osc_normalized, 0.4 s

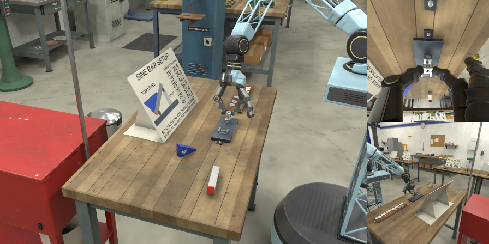R 537 303 78, -9 39 -92, -99 -15 4, 17, tips 0 -22 175, 30 96 176, 0 19 177, -30 94 176. Camera 106 1590 782, 39 -78 -49, -89 -46 1

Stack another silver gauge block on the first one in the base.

[0.002, -0.001, -0.087, 0.000, 0.000, 0.000, 0.97, 0.000, 0.000, 0.000, 0.000, 0.000, 0.000, 0.000, 0.000, 0.000, 0.000, 0.000, 0.000]
